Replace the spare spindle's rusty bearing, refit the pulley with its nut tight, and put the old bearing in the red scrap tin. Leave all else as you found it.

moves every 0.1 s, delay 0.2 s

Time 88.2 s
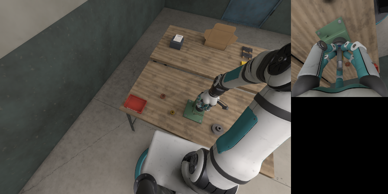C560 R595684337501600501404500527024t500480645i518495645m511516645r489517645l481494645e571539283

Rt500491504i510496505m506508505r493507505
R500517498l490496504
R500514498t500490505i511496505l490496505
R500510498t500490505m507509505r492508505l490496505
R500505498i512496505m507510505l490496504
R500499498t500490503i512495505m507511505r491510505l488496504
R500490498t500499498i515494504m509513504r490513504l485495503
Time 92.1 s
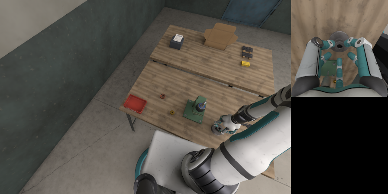C560 R633711307500600499405500468050t500467647i531490647m520527647r480527647l468490647e602555283

R500517499t500502500i498501500m499498500r501499500l503501500
R500512499t500506500i495502500m497495500r503496500l506502500
R499507499t500509500i492503500m495493500r505493500l509503500
Rt500511500i490503500m493491500r506491500l511503499
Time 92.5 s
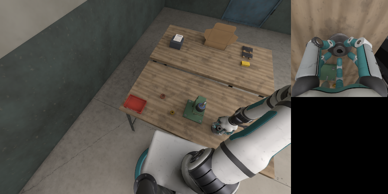C560 R633719307500600499405499468050t500468647i531490647m520527647r481527647l469490647e606560286

R499500499t500506500i495502500m496495500r505494500l507502499
Rt500500499i495502500m496495500r503495500l506502500
Rt500506497i494502497m496495497r503496497l506502497
R499499499t500514493i483505491m490486490r509487491l517505490
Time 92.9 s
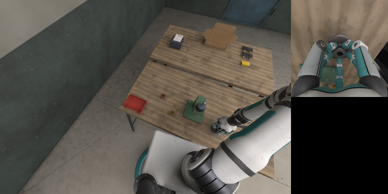C560 R633721307500600499405500468032t500476648i524492647m514519648r486519647l477493647e607562287

R499494499t500522489i474508484m484479484r515480485l526508483
R499486499t500522488i472509482m483477482r516478483l528509481
R500473500i473508482
R499461501i473507483
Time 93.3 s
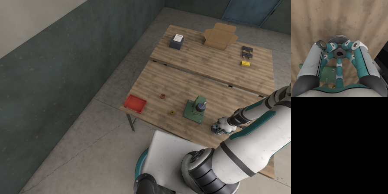C560 R632721307500600499405499468029t500477647i522493647m513518647r487518646l479493647e607561287

R495450504m485476482r517478483
R491446506
R487446509
R484448512500499500500
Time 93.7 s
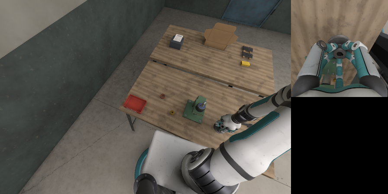C560 R631706308500600499405500468028t500478646i521494646m512518646r486518646l479494646e599551281

R481451514
R478453516
R476455517
R475456519500499501500
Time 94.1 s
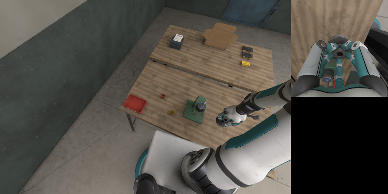C560 R625685313500600499405500468028t500478646i521494646m513518646r487518646l479494646e583538273

R472458521
R470460523i473506483m485476483
R469463524501499500500
R468467524
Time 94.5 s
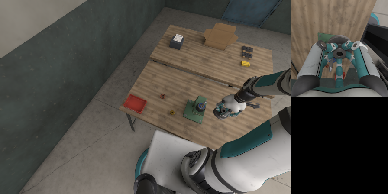C560 R612665322500600499406500467028t500478646i521494646m513518646r487518646l479494646e567531263

R468476523
R472485521
R480497515
R489507508
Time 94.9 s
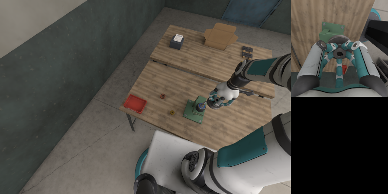C560 R599654333501600500406500466028t500478647i521493646m513518646r487518646l479494646e562530261

R496508503
R499503500
R501499498
hold
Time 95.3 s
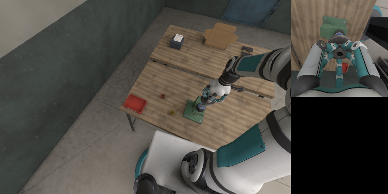C560 R594657336500600499406500466028t500478647i521493646m513518646r487518646l479494646e562530263

hold
R500497499
R500498499
R501502499500499500500
R501507499500498500500i472505483l528508482
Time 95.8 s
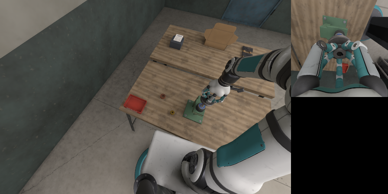C560 R594657336500600500406500466028t500478647i521493646m513518646r487518646l479494646e562530264

R501509499500497500500
R500510498500497500500
R500510498
R500509498
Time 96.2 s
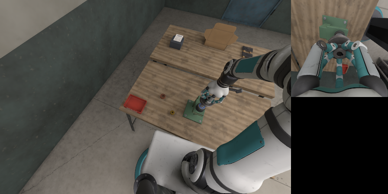C560 R594661336500600500407500463028t500478647i521493646m513518646r487518646l479494646e563531266

R501509499
R501509499
R500509499
R500508499
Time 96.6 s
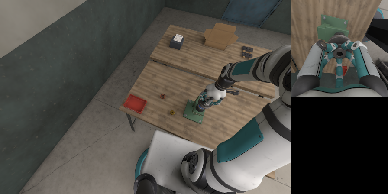C560 R594667336500600499407500462028t500478647i521493646m513518646r487518646l479494646e565532270

R500504499
hold
hold
hold
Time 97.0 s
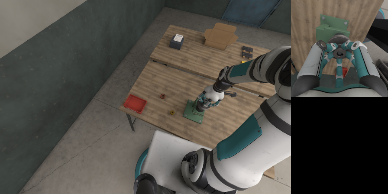C560 R594671336500600500407500462028t500478647i521493646m513518646r487518646l479494646e566534273

hold
R501502499
R501508499
R500510499
R500509499
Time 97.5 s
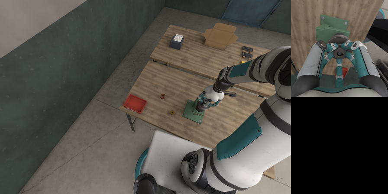C560 R595673336500600499407500462028t500478647i521493646m513518646r487518646l479494646e567534275

R500508498
R501506499l529507481
R501509498
R501511498
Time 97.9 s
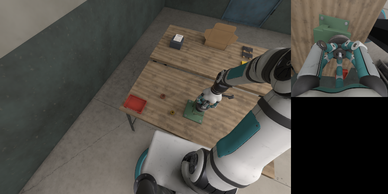C560 R594677336500600500407500462028t500478646i521493646m513518646r487518646l479494646e568536277

R500511498i473509483m483477483l527508483
hold
hold
R500508498
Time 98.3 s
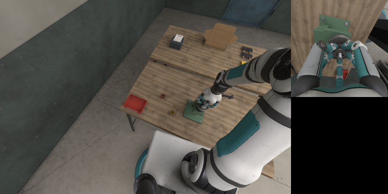C560 R595677337501600500407501462028t500478646i521493646m513518646r487518646l479494646e569536278

R500504498
R500501498
R500501498t500516492i479506488m487482488r513483489l521507488
R500500499t500506498i492502497m495493497r505494497l508502497
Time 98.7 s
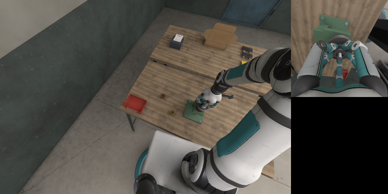C560 R595677337500600500407500462028t500478646i521494646m513518646r487518646l479494646e568536278

R500499499t500499500i500500501m500499500r501500500l501500500
Ri500500499m500500499r500500499l500500499
R501498498t500501499i498501499m499499499r501499499l501501499
R501489498i498501499l501500499
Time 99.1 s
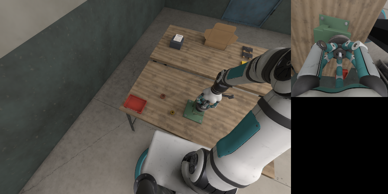C560 R594676337500600500407500462031t500476647i523494647m514519647r486519647l478493647e568535277

R500477499t500500499i500500499m500500499r500500499l500500499
R498469499500499500500t500495499i504498499m503503499r498503499l496498499
R494468499500498500500t500491500i508497500m505507500r495507500l492497500
R483480501500496500500
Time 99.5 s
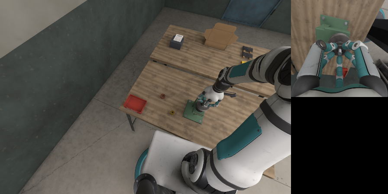C560 R594670336500600500407500462031t500477646i523494646m513520646r486519646l478493646e566534273

R472495503500495501500i505498501
R463512504500493501500
R458524504500491500500i501499500
R458533504500489500500m501500500
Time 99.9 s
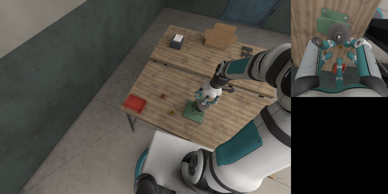C560 R586664338500600500410500456048t500468646i530491647m518526647r481526646l470490646e562531268

R461538504500489501500
R465542503500489501500
R468544503500489500500
R472546503501489500500
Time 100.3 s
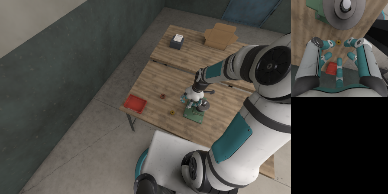C560 R566681340500600499419500441049t500468646i531490647m519526647r481526646l470490646e558536281

R476548502501489501500
R482548501501490501500
R487547500501491501500
R492539499501493500500
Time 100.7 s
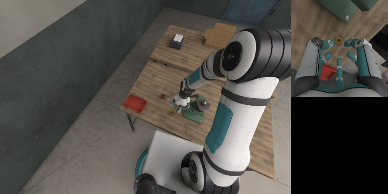C560 R556700341500600499429500430049t500468646i531490647m519526647r481526646l470490646e555544294

R497529499501496500500
R499516499
R500507499
R501502499
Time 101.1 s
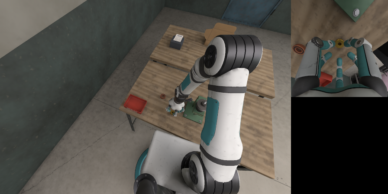C560 R553715341500600499435500424049t500468646i531490647m519526647r481526646l470490646e553555307

R501500499
hold
hold
hold
hold
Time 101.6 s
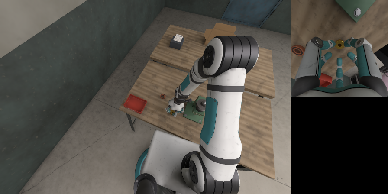C560 R553716341500600500435500424049t500468646i531490647m519526647r481526646l470490646e553557309

R501499499
R501499499500499500500
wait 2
R501509498
R501518498
R501522498
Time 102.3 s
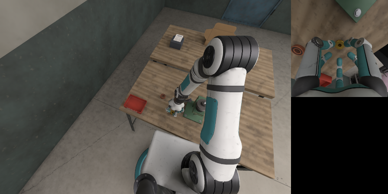C560 R553717342500600500436500424049t500468646i531490647m519526647r481526646l470490646e553558310

R501521499t500501500i498500500m499498500l501500500
R501515499t500504500i495501500m497496500r502497500l505501500
R500508498t500508500i492503500m495493500r504494500l508502500
R500502499t500510500i490503500m493491500r506491500l510503500
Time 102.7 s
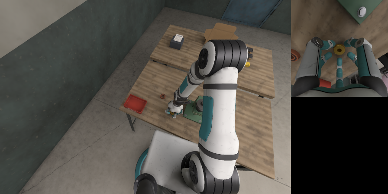C560 R553725341500600500436500424048t500468646i531490647m519526647r481526646l470490646e553564315

Ri495502500m497496500r506492500l505502500
R501499499i495502500m496495500r503497500l505502500
Rt500503498i494502497m496495497r502497498l506502497
R501499499t500509495i486504492m491488492r507490493l514504492
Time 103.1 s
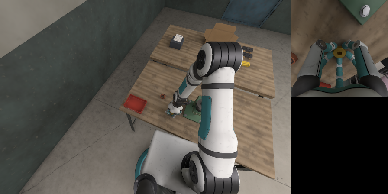C560 R553727341500600500435500424032t500476647i523492647m514520648r485520647l477492647e553566316

R500493499t500514492i479506488m487482487r512484489l521507488
R500485499t500514492i479507487m487481487r512483488l521507487
R501472499i480507488r512484489
R502461498l520508488
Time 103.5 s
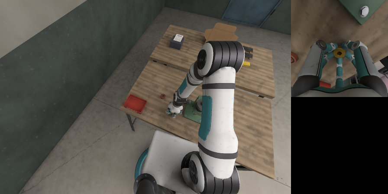C560 R553726341500600500435500424030t500478646i522493646m513518647r486519646l478492646e553565315

R505452498
R509448498
R513446498
R516447497
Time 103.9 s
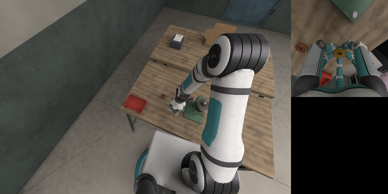C560 R555709341500600500435500424029t500478646i522493646m513518647r487519646l478493646e554553305

R521449497
R525451496
R530453495499499500500
R534456495
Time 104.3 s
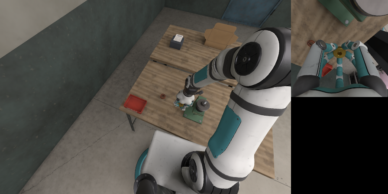C560 R562686340500600500435500424029t500478646i522493646m513518647r487519646l478493646e557539287

R538460495
R541465495
R543472494i480507489r511483490
R543480493
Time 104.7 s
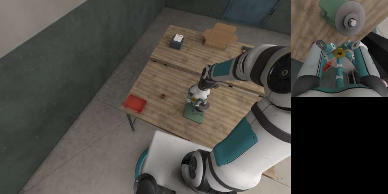C560 R577668338500600500436500423029t500478646i522493646m513518647r487519646l478493646e560532271

R534492495
R523503496
R512507498
R504505499
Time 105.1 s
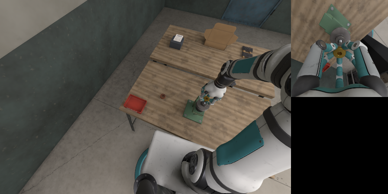C560 R593662337500600500436499423029t500478646i522493646m513518647r486519646l478493646e563531267

R500502499
hold
hold
R500503498
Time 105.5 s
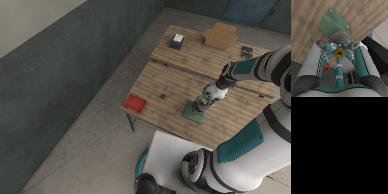C560 R595664336500600499436500423029t500478646i522493646m513518647r486519646l478493646e564532269

R500507498
R500508499
R501508499t500513494m488481488r511482489
R501508499
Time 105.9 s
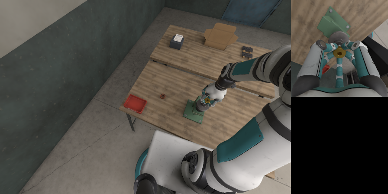C560 R595666336500600499436500423029t500478646i522493646m513518647r486519646l478493646e565532270

R500507499
R500504499
hold
hold
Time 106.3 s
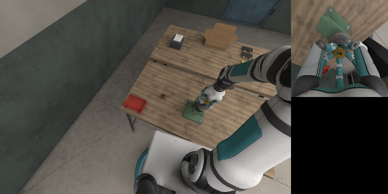C560 R595670336500600499436500423029t500478646i522493646m513518647r486519646l478493646e566533272

R501500498500509500500i481507489m489482488r510484489l519508489
R501500498500520500500
R501500498500535500500t500512494i482506490m489483489r509484490l518508490
R501500499500547500500r509485491l518507490
R500500499500552500500
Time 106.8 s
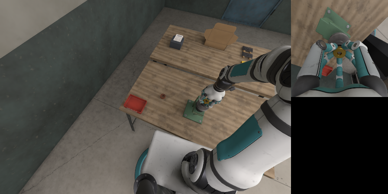C560 R595670336500600499426500433029t500478646i522493646m513518646r486519646l478493646e566533272

R500500499501553500500i483506491m490483490l517507491
R501500499501554500500
R501500499500554500500
R501500499500553500500
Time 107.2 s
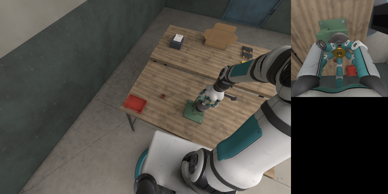C560 R595670336500600500400500499030t500478646i522493646m514518646r486519646l478493646e566533272

R501500499500553500500
R501500499500554500500
R501500499500554500500
R501500499501554500500
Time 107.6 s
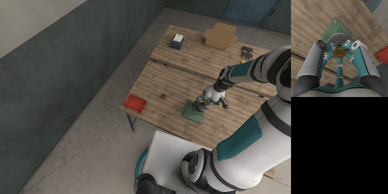C560 R595670336500600500429500571030t500478646i522493646m514518646r487519646l478493646e566533272

R501500499501553500500i483507491m489484490r507484492l517506491
R501500499500553500500
R501500499500554500500
R501500499501554500500
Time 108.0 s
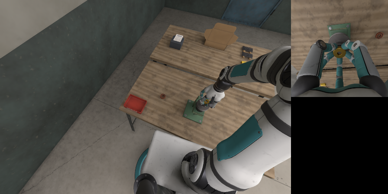C560 R595670336500600500501500600030t500478646i522493646m514518646r487519646l478493646e566533272

R501500498501553500500
R501500498500553500500
R501500499500554500500
R501500498500554500500
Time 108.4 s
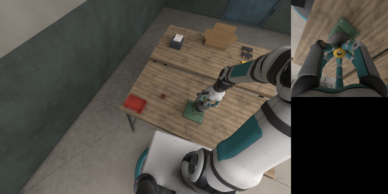C560 R595670336500600501572499569030t500478646i522493646m514518646r486519646l478493646e566533272

R501500498500554500500
R501500498500553500500
R501500498500553500500
R501500498500554500500
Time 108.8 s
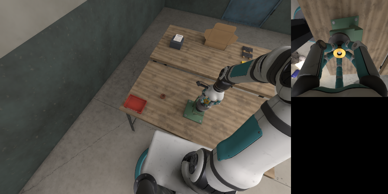C560 R595670336500600500600500496030t500478646i522493646m514518646r486518646l478492646e566533272

R501500498500554500500
R501501498500553500500t500510495i485505492m491487492r507487493l515506492
R501501498500553500500t500504498i494502497m496494497r503495497l506502497
R501500498500553500500t500499500i501500500m501500500r500500501l500500501
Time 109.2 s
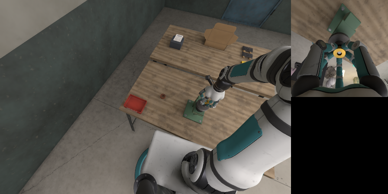C560 R595670336500600500568500426030t500477646i522493646m514518646r486518646l478492646e566533272

R500500498500545500500r500501500l499500500
R500501499500532500500m501501500r500501500
R501501499500511500500t500500499i501500500r499500499l500500499
R501500499500491500500t500498500i502500500m501502500r498501500l498499500
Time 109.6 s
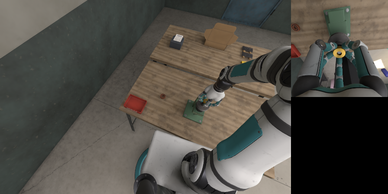C560 R595670336500600500500500400033t500475646i523492647m515519647r485520647l477492647e566533272

R500499499500471500500t500494500i506498500m503506500r496505500l494498500
R500499499500456500500t500492500i506498500m504506500r496507500l492498500
R501499499500449500500t500495500r497504500l495499500
R501499498501447500500r499502500
